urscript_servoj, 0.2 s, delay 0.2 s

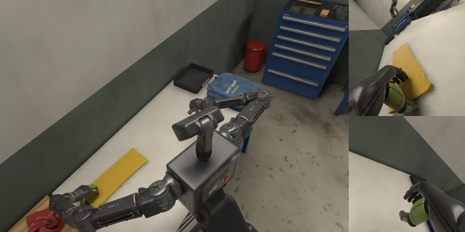R joints 65 86 -71 141 36 -75 81, 404 -339 201, 20 -7 -98, 93 -31 21, 31, tips 15 24 124, 21 70 125, 4 70 125, -13 71 122, -28 73 109. L joints 66 60 -95 49 147 -74 -113, 459 426 21, 3 -16 -99, -15 98 -16, 62, tips 16 -8 125, 21 -85 125, 4 -85 125, -13 -85 121, -27 -88 109. Torso joints 439. Base. Camera -336 425 1294, 53 -43 -73, -68 -74 -6
servoj([1.1342, 1.5094, -1.2474, 2.4642, 0.6222, -1.3168, 1.4148]) # right
rq_move(172) # right
set_thumb([0.015, 0.024, 0.124]) # right
set_index([0.021, 0.070, 0.125]) # right
set_middle([0.004, 0.070, 0.125]) # right
set_ring([-0.013, 0.071, 0.122]) # right
set_little([-0.028, 0.073, 0.109]) # right
servoj([1.1575, 1.0522, -1.6505, 0.8587, 2.5613, -1.2939, -1.9657]) # left
rq_move(90) # left
set_thumb([0.016, -0.008, 0.125]) # left
set_index([0.021, -0.085, 0.125]) # left
set_middle([0.004, -0.085, 0.125]) # left
set_ring([-0.013, -0.085, 0.121]) # left
set_little([-0.027, -0.088, 0.109]) # left
set_torso([0.439])
set_base([0.000, 0.000, 0.0000])

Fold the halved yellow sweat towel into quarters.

rq_move(171) # right
servoj([1.1588, 1.0483, -1.6514, 0.8699, 2.5508, -1.2883, -1.9520]) # left
rq_move(134) # left
set_thumb([0.015, -0.022, 0.124]) # left
set_index([0.021, -0.077, 0.125]) # left
set_middle([0.004, -0.080, 0.125]) # left
set_ring([-0.013, -0.079, 0.121]) # left
set_little([-0.027, -0.082, 0.109]) # left
set_base([0.000, 0.000, -0.0003])
